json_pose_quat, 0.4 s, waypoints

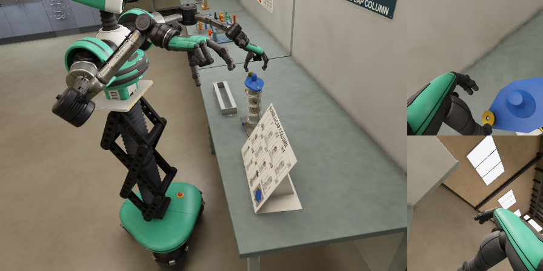R 550 -406 1399, 47 -25 -85, 86 -8 50, 96, tips 15 -10 123, 24 103 125, 6 103 125, -10 40 66, -22 39 59. L 564 304 1099, 0 0 -100, -93 -37 0, 70, tips 19 1 121, 24 -84 125, 6 -84 126, -10 -41 66, -22 -39 59. Base. Camera 765 -1127 1740, -28 76 -58, 96 27 -11
{"right": {"position": [0.550, -0.406, 1.399], "rotation": [0.257, 0.727, 0.629, 0.102], "gripper": 0.096, "thumb": [0.015, -0.010, 0.123], "index": [0.024, 0.103, 0.125], "middle": [0.006, 0.103, 0.125], "ring": [-0.010, 0.040, 0.066], "little": [-0.022, 0.039, 0.059]}, "left": {"position": [0.564, 0.304, 1.099], "rotation": [0.000, -0.829, 0.560, 0.000], "gripper": 0.070, "thumb": [0.019, 0.001, 0.121], "index": [0.024, -0.084, 0.125], "middle": [0.006, -0.084, 0.126], "ring": [-0.010, -0.041, 0.066], "little": [-0.022, -0.039, 0.059]}, "base": [0.000, 0.000, 0.000]}

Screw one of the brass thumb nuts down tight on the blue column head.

{"right": {"position": [0.552, -0.405, 1.399], "rotation": [0.257, 0.727, 0.629, 0.101], "thumb": [0.015, -0.009, 0.124], "little": [-0.021, 0.039, 0.059]}, "left": {"position": [0.539, 0.291, 1.088], "rotation": [0.000, -0.828, 0.560, 0.001], "gripper": 0.060, "thumb": [0.015, -0.010, 0.125], "index": [0.024, -0.085, 0.125], "little": [-0.021, -0.039, 0.060]}}
